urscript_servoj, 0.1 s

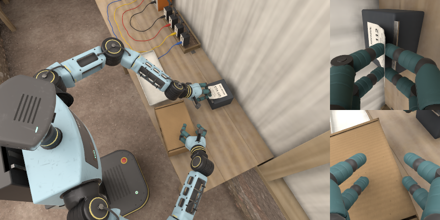R joints 38 45 -51 98 95 -46 54, 526 -60 116, 27 80 -53, 90 -40 -16, 47, tips 18 -31 131, 19 32 131, -19 33 131, -19 -32 131. L joints 82 23 -106 78 28 -47 84, 689 78 106, 80 -8 -60, -60 6 -80, 0, tips 18 5 130, 19 -7 130, -19 -6 130, -19 5 129. Torso joints 703. Base. Camera 283 -329 1101, 16 38 -91, 90 -43 -1
servoj([0.6719, 0.7847, -0.8869, 1.7099, 1.6511, -0.7984, 0.9358]) # right
rq_move(148) # right
set_thumb([0.018, -0.031, 0.131]) # right
set_index([0.019, 0.032, 0.131]) # right
set_middle([-0.019, 0.033, 0.131]) # right
set_ring([-0.019, -0.032, 0.131]) # right
servoj([1.4309, 0.4037, -1.8482, 1.3648, 0.4915, -0.8252, 1.4694]) # left
rq_move(255) # left
set_thumb([0.018, 0.005, 0.130]) # left
set_index([0.019, -0.007, 0.130]) # left
set_middle([-0.019, -0.006, 0.130]) # left
set_ring([-0.019, 0.005, 0.129]) # left
set_torso([0.703])
set_base([0.000, 0.000, 0.0000])

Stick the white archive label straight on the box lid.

servoj([0.6599, 0.8396, -0.8763, 1.7777, 1.6329, -0.7910, 0.9240]) # right
rq_move(193) # right
set_thumb([0.018, -0.020, 0.131]) # right
set_index([0.019, 0.020, 0.131]) # right
set_middle([-0.019, 0.021, 0.131]) # right
set_ring([-0.019, -0.019, 0.131]) # right
servoj([1.4852, 0.4497, -1.8178, 1.4640, 0.4718, -0.8846, 1.4745]) # left
set_thumb([0.018, -0.005, 0.124]) # left
set_index([0.019, 0.012, 0.120]) # left
set_middle([-0.019, 0.011, 0.121]) # left
set_ring([-0.019, -0.010, 0.121]) # left
set_base([0.000, 0.000, -0.0001])
